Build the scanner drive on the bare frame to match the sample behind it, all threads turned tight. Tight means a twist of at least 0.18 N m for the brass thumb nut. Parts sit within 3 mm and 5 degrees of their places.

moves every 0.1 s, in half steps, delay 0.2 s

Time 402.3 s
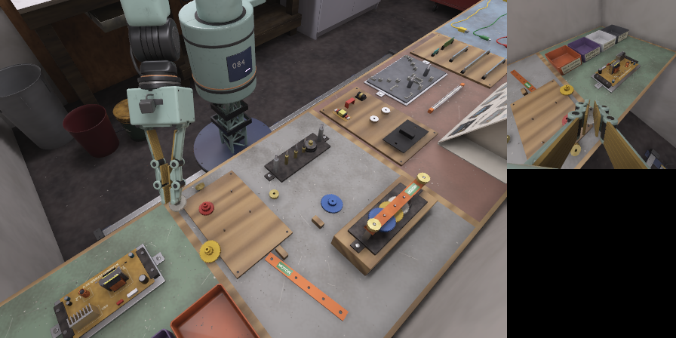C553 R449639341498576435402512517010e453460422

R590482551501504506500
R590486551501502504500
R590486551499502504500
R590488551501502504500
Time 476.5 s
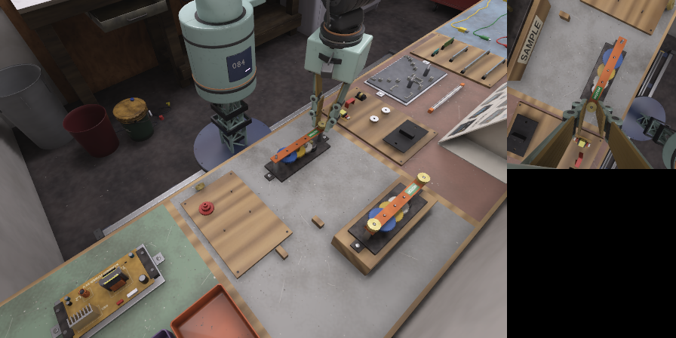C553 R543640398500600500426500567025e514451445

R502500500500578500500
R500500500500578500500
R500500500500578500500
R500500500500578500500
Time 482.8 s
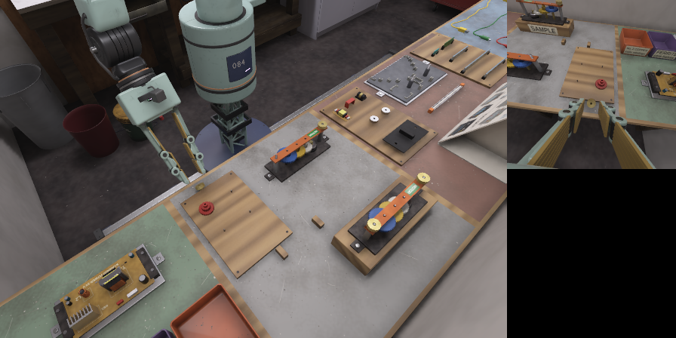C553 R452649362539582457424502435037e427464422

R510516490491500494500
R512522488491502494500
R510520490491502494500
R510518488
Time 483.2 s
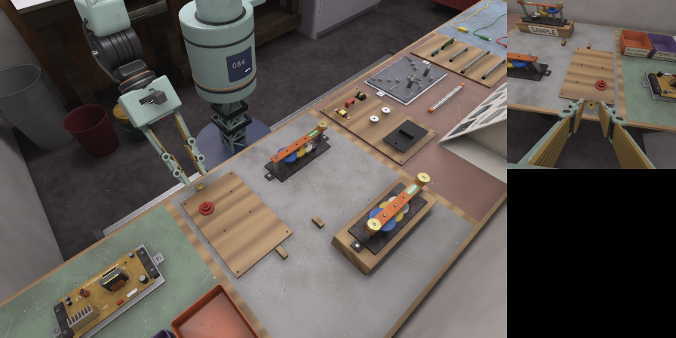C553 R454652361541578453423501436037e425469417

R508516490
R507508495
hold
R498500500
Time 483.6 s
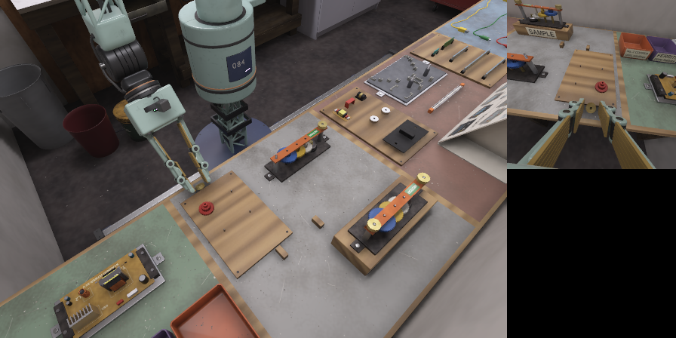C553 R456655359542576451423501436037e425473414

hold
R500500500500500500463
hold
hold
hold
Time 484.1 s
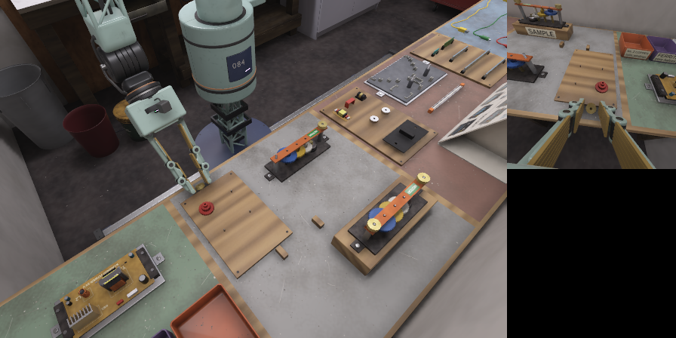C553 R456655359542576451423501436032e425473414

hold
hold
R500498500
R500484500498500502500
R500468500497500509500
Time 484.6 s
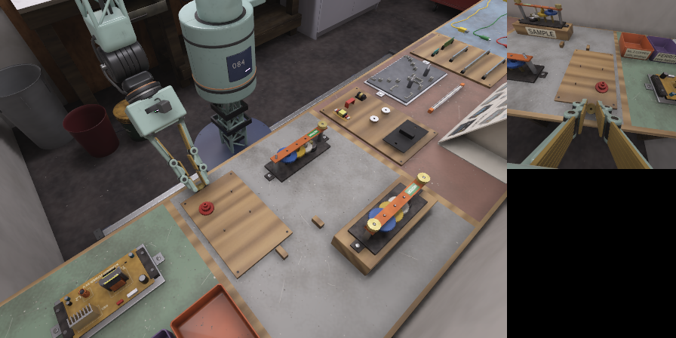C553 R456655359542576451423501436022e425473414

R504466501498498523500
R508476501498496537500
R518482501499494543500
R525480506501492542500
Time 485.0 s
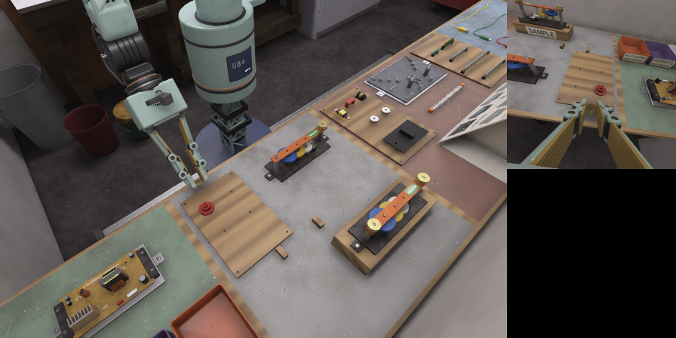C553 R456649359532581450426488434022e434464420

R530480507503490540500
R536482508506486533500
R540482509507482527500
R542482509507482525500
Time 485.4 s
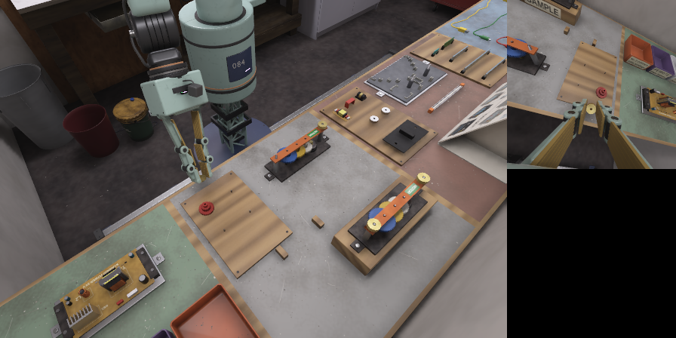C553 R463645360512587453437470428022e454456426

R544480508508482523500
R563478513510472521500
R588472517514458520500
R603468520517450517500
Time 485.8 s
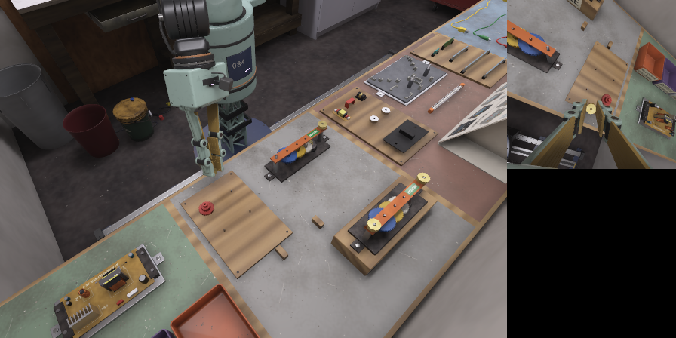C553 R473641362504591460456465417022e468451432

R605472522519448515500
R603476520519446513500
R614482523521440515500
R595490518527438514500
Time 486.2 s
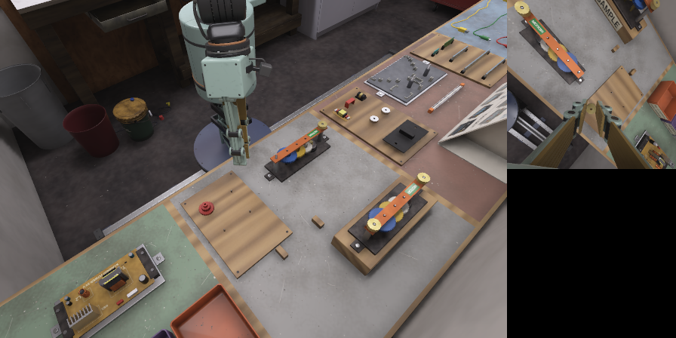C553 R495634367505596474496474403022e481446439

R566500515533440512500
R540512507528454507500
R514516501519472503500
R500512500510486498500
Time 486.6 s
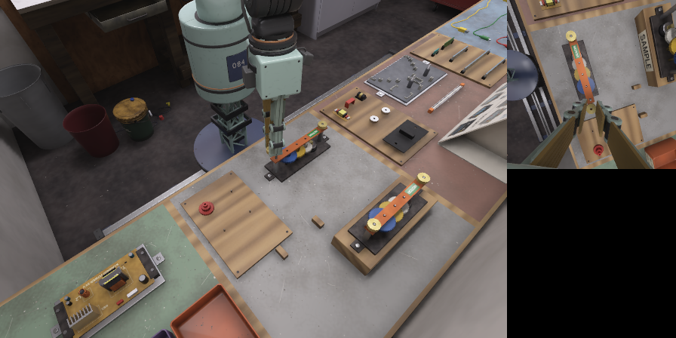C553 R511633370499600496539497408022e492451436

hold
hold
R498500498498500500500
hold
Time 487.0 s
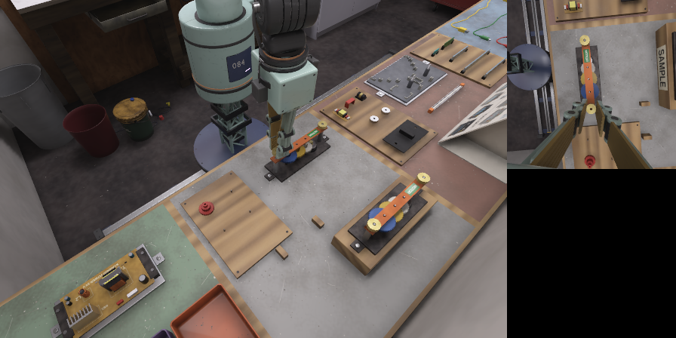C553 R511635370500600500544500410022e491453434

R500500500
R500504500
R500508500
R500512500
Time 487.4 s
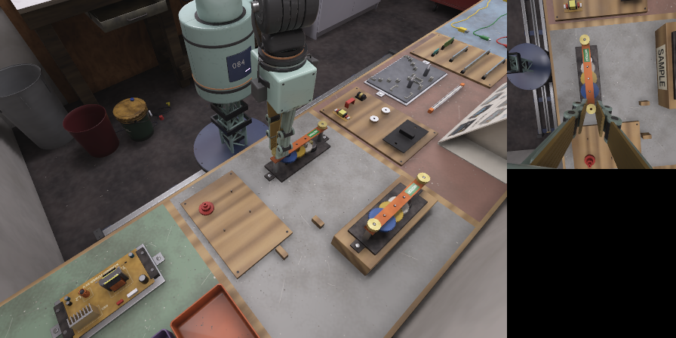C553 R511635370500600500545500410022e492453433

R500512500
R500512500
R500510500
R500506498500512500500
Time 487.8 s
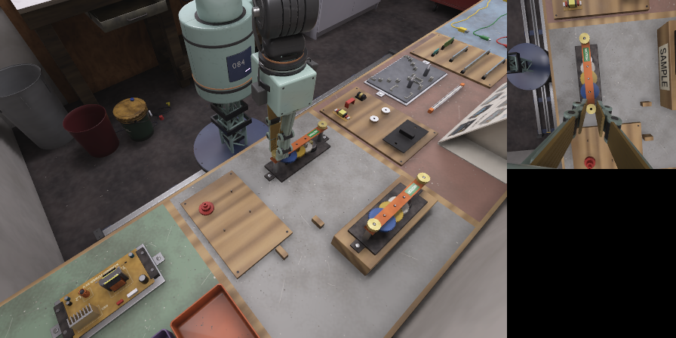C553 R511638370500600500544500410022e492454432

R500504498500528500500
R500504498500536500500
R500504498500536500500
R500504498500536500500
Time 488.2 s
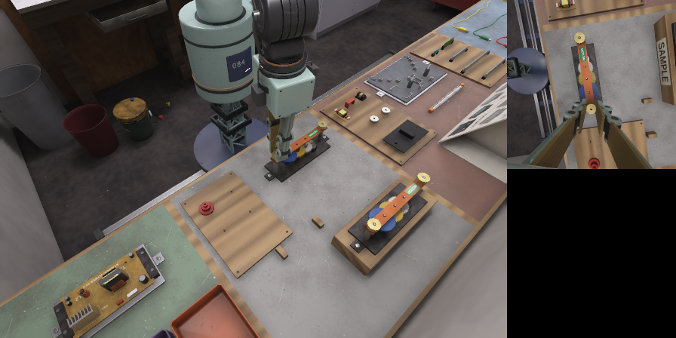C553 R511638370500600500529500404022e492455431

R500504498498538500500
R500504498500538500500
R500504498500536500500
R500504498500536500500
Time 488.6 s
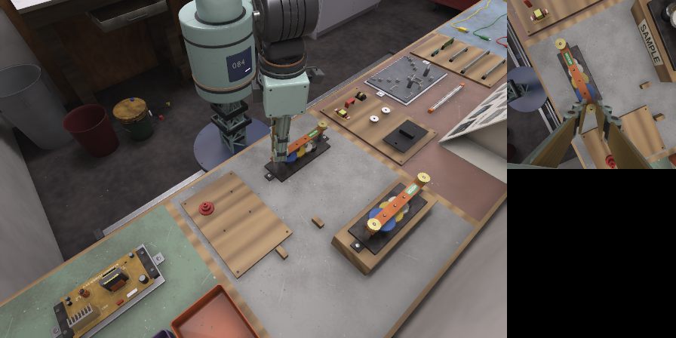C553 R511638369500600500501500400022e492455431

R500504498500536500500
R500504498500524500500
R500504498498510500500
hold
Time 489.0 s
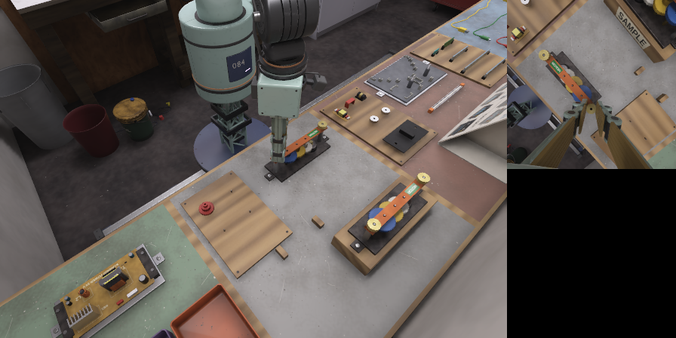C553 R511638369500600500478500402022e492455431

hold
R500504500500500500511
hold
hold
hold
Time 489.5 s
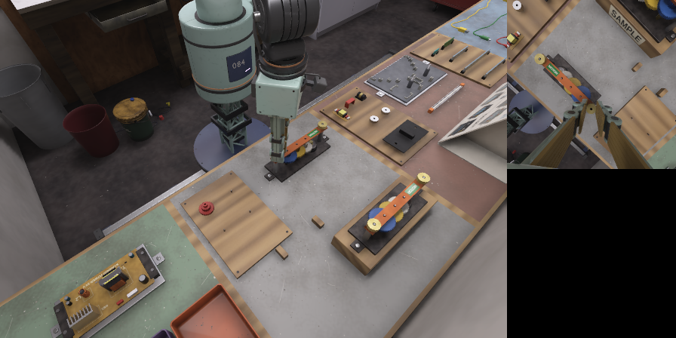C553 R511638369500600500476500403022e492455431

hold
hold
R498500500
R492502501
R490502502500490500500
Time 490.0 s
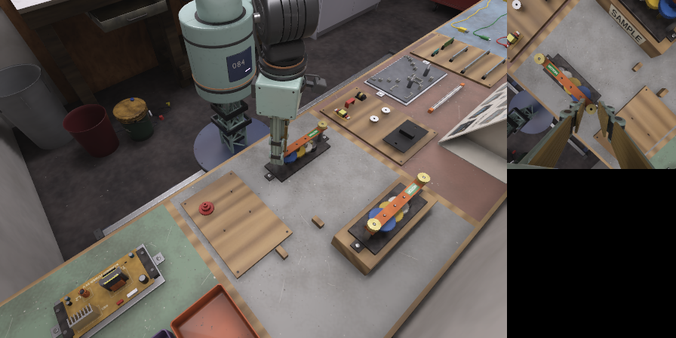C553 R511639369500600500476500403034e492455431

R494500501500462500500
R498500500500438500500
R500500500500430500500
R500500500500428500500
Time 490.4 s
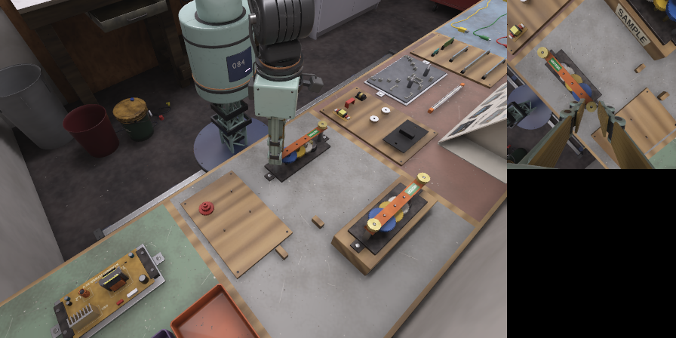C553 R509639369500600500502500400034e491455431

R502500500500428500500
R500500500500430500500
R500500500500430500500
R500500500500430500500
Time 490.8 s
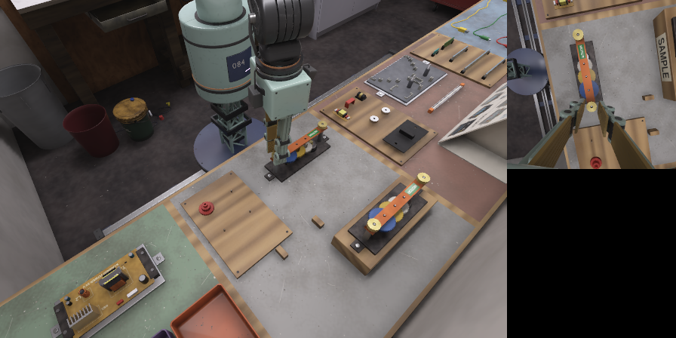C553 R510639369500600500554500416034e492455431

R500500500500430500500
R500500500500428500500
R500500500500428500500
R500500500500430500500
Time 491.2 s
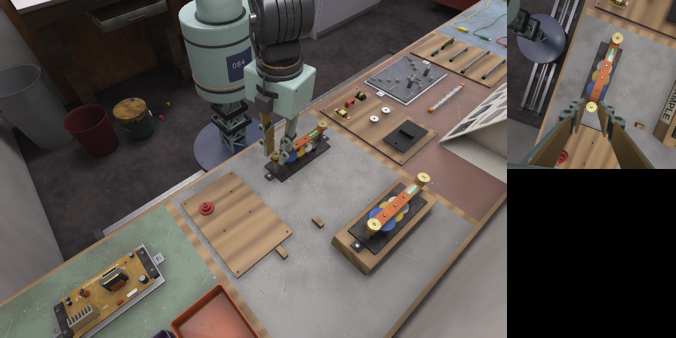C553 R509639369500600500587500450034e492455431

R500500500500430500500
R500500500500440500500
R500500500500470500500
R500500500500492500500
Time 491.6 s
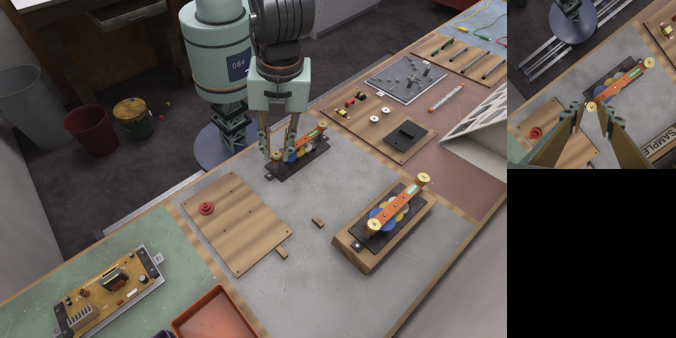C553 R509639369500600500600500507034e492455431

hold
hold
R500500500500502500481
hold
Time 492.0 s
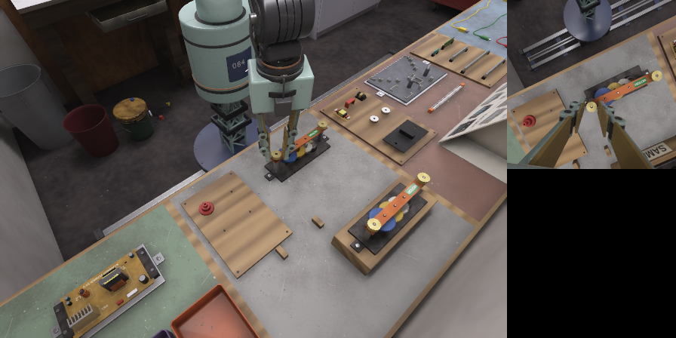C553 R509639369500600500599500511034e492455431

hold
hold
R500500500500512500500
R500500500500542500500
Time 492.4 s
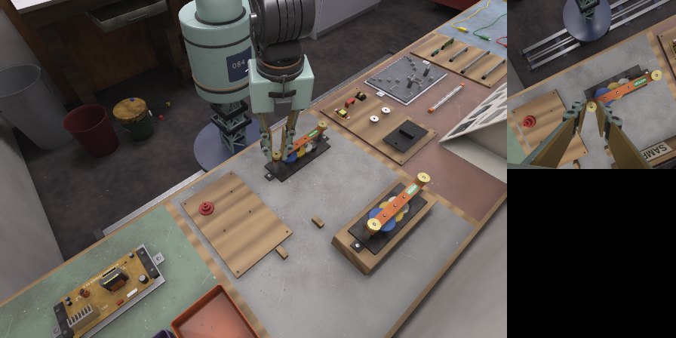C553 R510639369500600500599500510024e492455431

R500500500500568500500
R500500500500576500500
R500500500500576500500
R500500500500576500500
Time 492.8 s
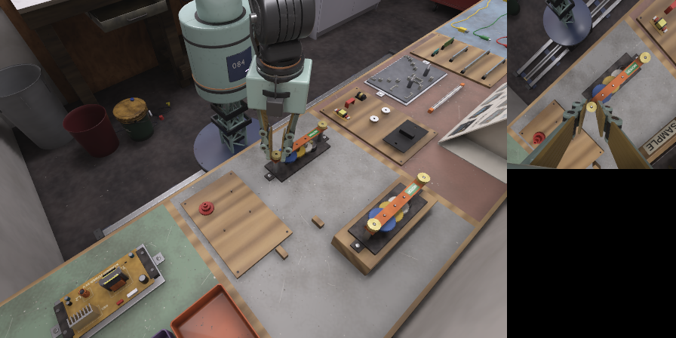C553 R510639369500600500594500467024e492455431

R500500500500576500500
R500500500500576500500
R500500500500576500500
R500500500500576500500
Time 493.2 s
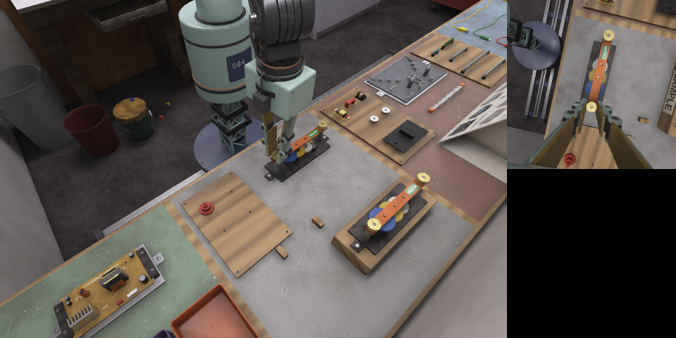C553 R509639369500600500560500420024e492455431

R500500500500578500500
R500500500500578500500
R500500500500576500500
R500500500500576500500
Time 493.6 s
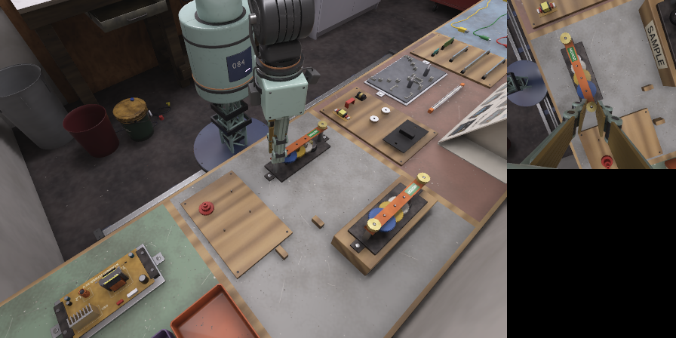C553 R509639369500600500505500400024e492455430

R500500500500576500500
R500500500500576500500
R500500500500576500500
R500500500500576500500
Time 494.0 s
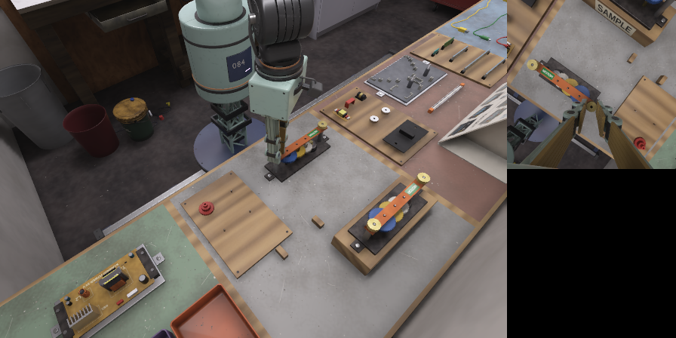C553 R509639370500600500442500418024e491455431

R500500500500576500500
R500500500500578500500
R500500500500578500500
R500500500500576500500
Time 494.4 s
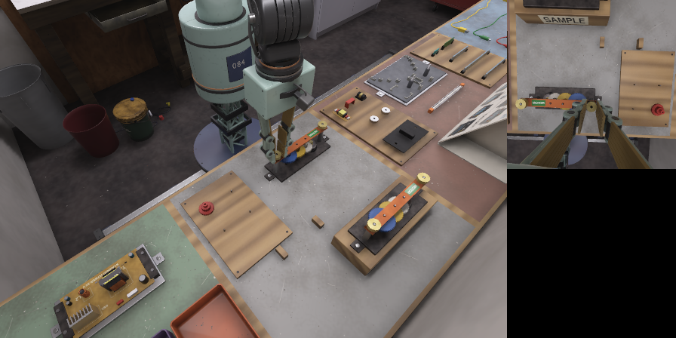C553 R509639370500600500409500458024e491455431

R500500500500576500500
R500500498500576500500
R500500498500576500500
R500500500500576500500
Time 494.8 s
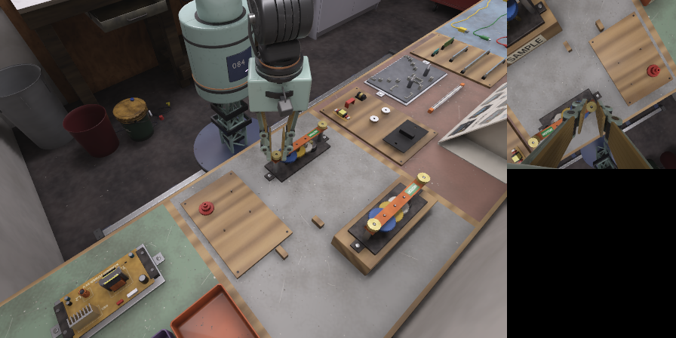C553 R510639370500600500403500523024e491455431

R500500500500576500500
R500500500500576500500
R500500498500576500500
R500500498500576500500
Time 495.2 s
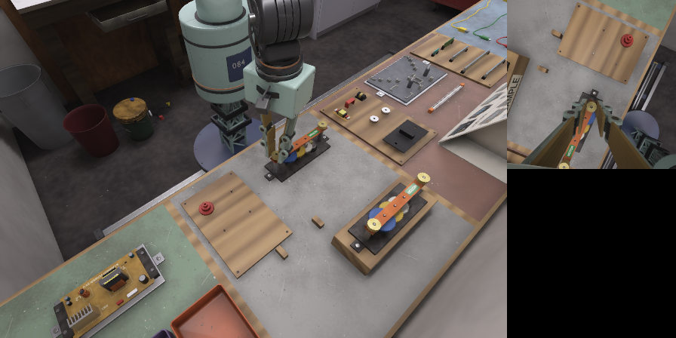C553 R510639370500600500427500568024e491455431

R500500500500576500500
R500500500500576500500
R500500500500578500500
R500500500500578500500
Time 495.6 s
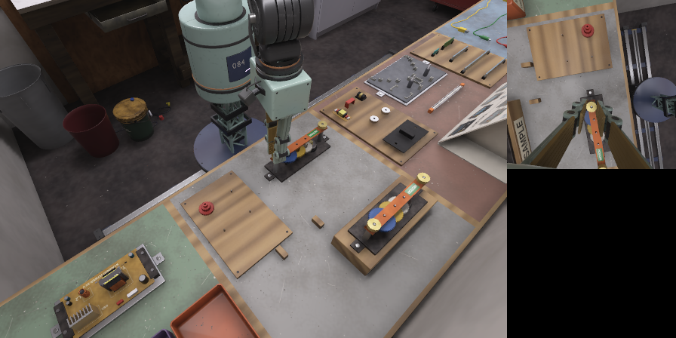C553 R510639370500600500477500597024e492455431

R500500500500576500500
R500500500500576500500
R500500500500576500500
R500500500500576500500
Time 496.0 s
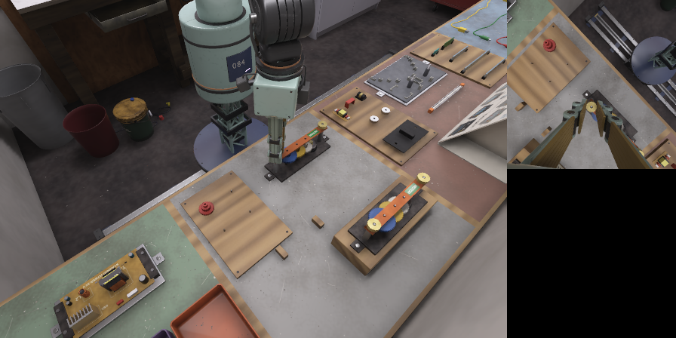C553 R510639369500600500535500594024e492455431

R498500500500576498500
R500500500500576500500
R500500500500564500500
R500500500502534500500
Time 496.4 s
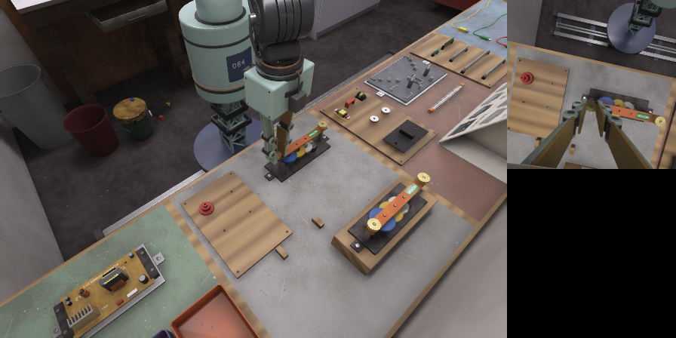C553 R510639369500600499581500558024e492455431

hold
R500500500500502500500
hold
hold
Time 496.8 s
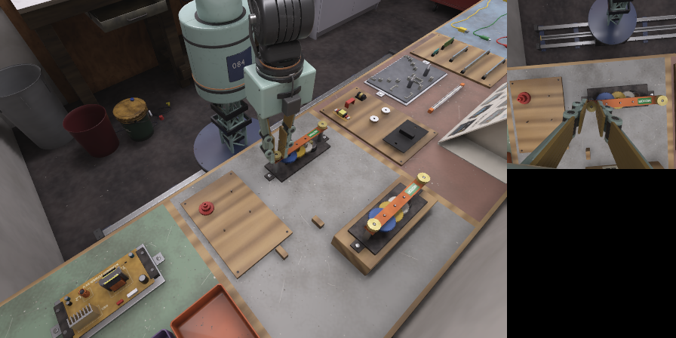C553 R510639369500600500589500545024e492455431

R500500500500498500510
hold
R500500500500500500500
hold
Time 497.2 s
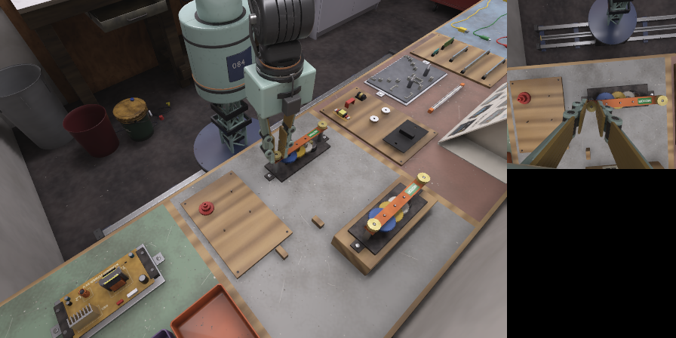C553 R510639369500600500589500545034e492455430

R500500500500488500500
R500500500500456500500
R500500500500430500500
R500500500500422500500
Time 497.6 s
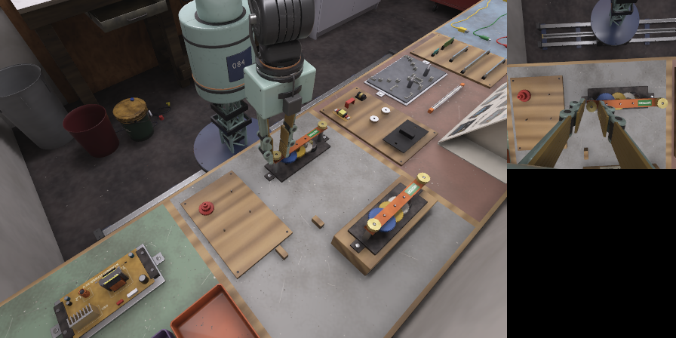C553 R510639369500600500581500558034e492455430

R500500500500422500500
R500500500500420500500
R500500500500420500500
R500500500500422500500
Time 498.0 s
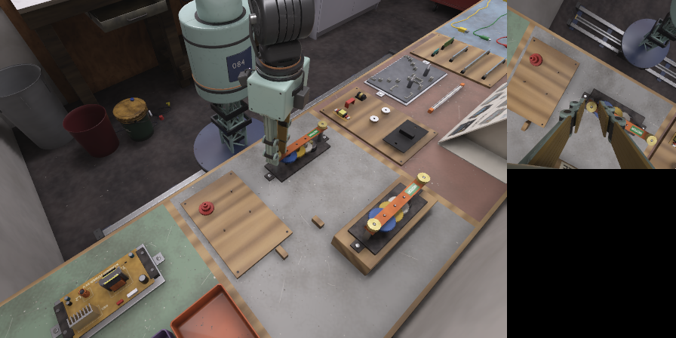C553 R510639369500600500526500597034e492455430

R500500500500422500500
R500500500500422500500
R500500500500420500500
R500500500500420500500
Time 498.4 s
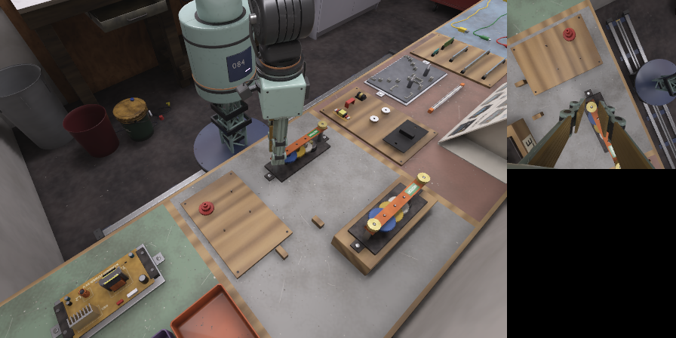C553 R510639369500600500474500596034e492455431

R500500500500422500500
R500500500500422500500
R500500500500422500500
R500500500500422500500
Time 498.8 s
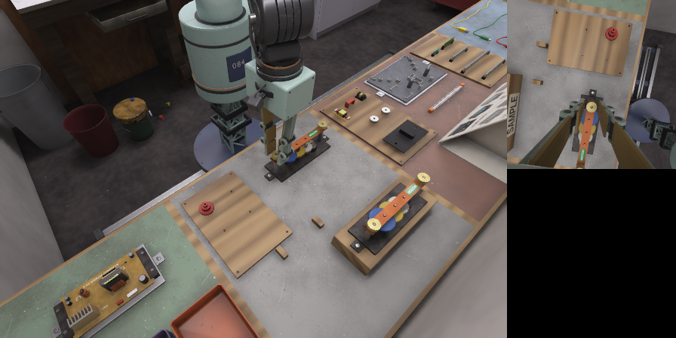C553 R510639369500600500423500564034e492455431

R500500500500422500500
R500500500500420500500
R500500500500420500500
R500500500500422500500
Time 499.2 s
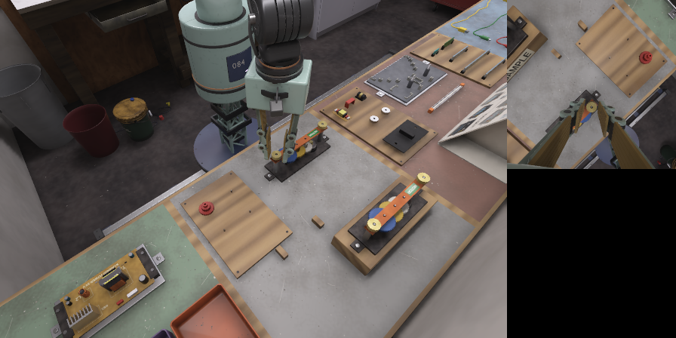C553 R510639369500600500400500508034e491455431

R500500500500422500500
R500500500500420500500
R500500500500420500500
R500500500500422500500
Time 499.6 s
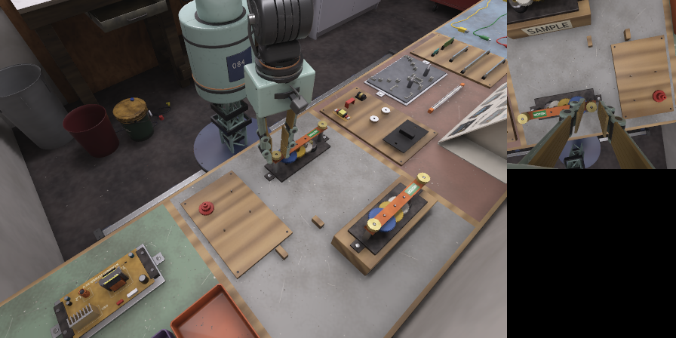C553 R510639369501600500414501449034e491455430

R500500500500422500500
R500500500498422500500
R500500500498422500500
R500500500500420500500
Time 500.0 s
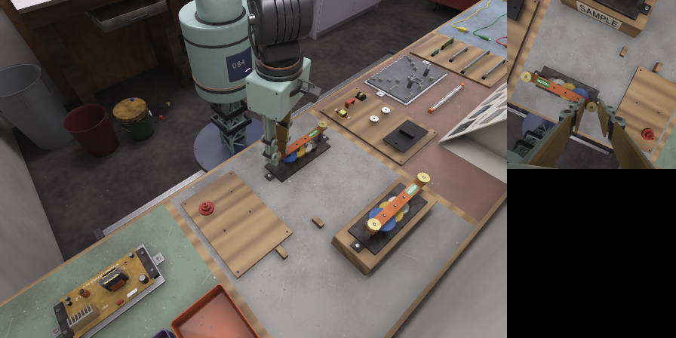C553 R510639369500600500458500409034e491455430

R500500500500420500500
R500500500500422500500
R500498500500422500500
R500500500500422500500
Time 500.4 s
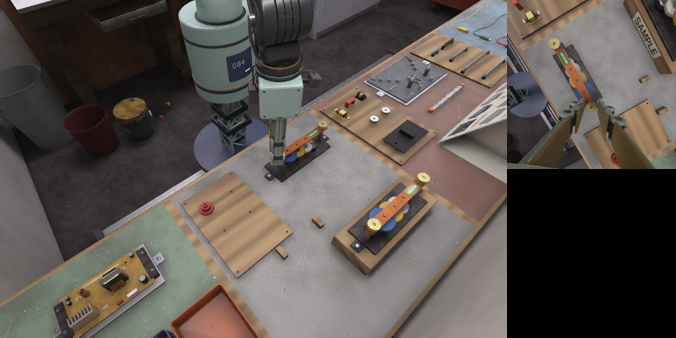C553 R510639369500600500525500403034e491455430

R500500500500420500500
R500500500500420500500
R500500500500434500500
R500500500500466500500
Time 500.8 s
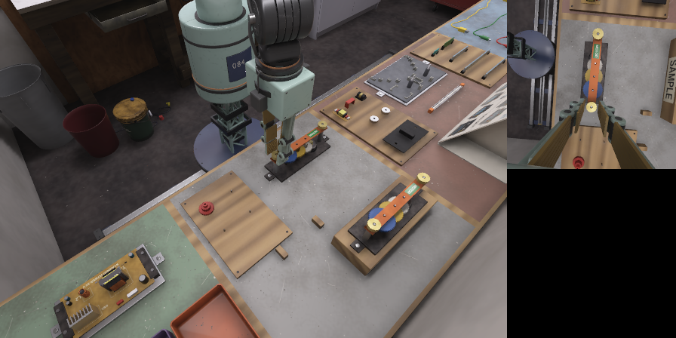C553 R510639369500600500571500430034e491455430

hold
hold
R500500500500500500480
hold
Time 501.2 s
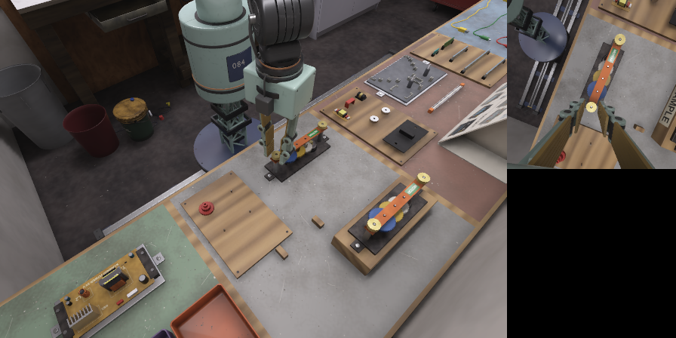C553 R510639369500600500581500442034e492455430

hold
hold
R500500500500504500500
R500500500500528500500
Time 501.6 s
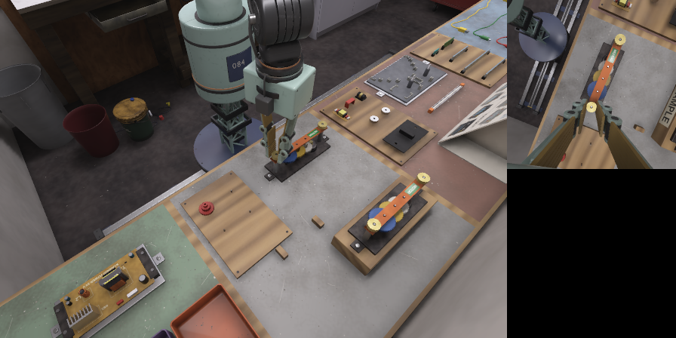C553 R510639370500600500582500442023e492455430

R500500500500560500500
R500500500500576500500
R500500500500578500500
R500500500500578500500
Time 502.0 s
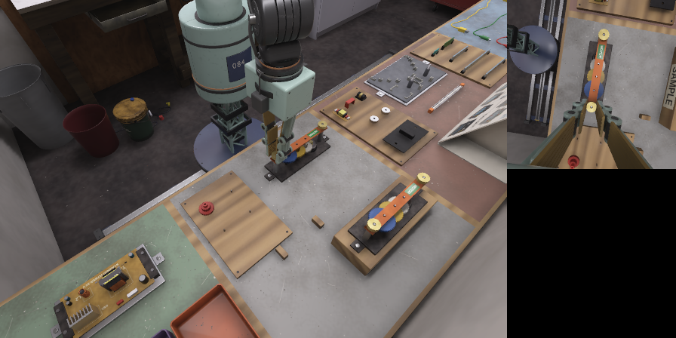C553 R510639370500600500547500412023e491455430

R500500500500580500500
R500500500500580500500
R500500500500578500500
R500500500500578500500
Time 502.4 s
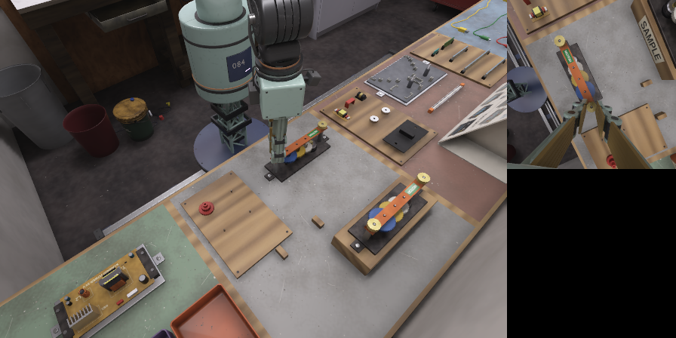C553 R510639369500600500496500400023e491455430

R500500500500580500500
R500500500500580500500
R500500500500578500500
R500500500500578500500
